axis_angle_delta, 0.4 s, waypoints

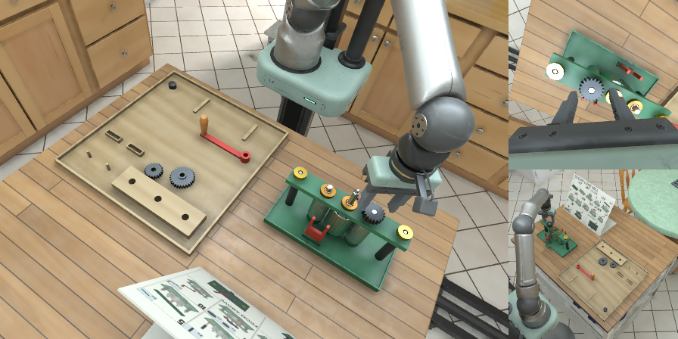R 490 403 177, 0 0 -100, 53 -85 0, 50. Base. Camera 924 331 718, -54 -25 -81, -54 84 10

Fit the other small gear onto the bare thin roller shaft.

position: 1.7 -6.8 3.9; rotation: 0.02 -0.04 -1.00 2.8
base: 0.0 0.0 0.0
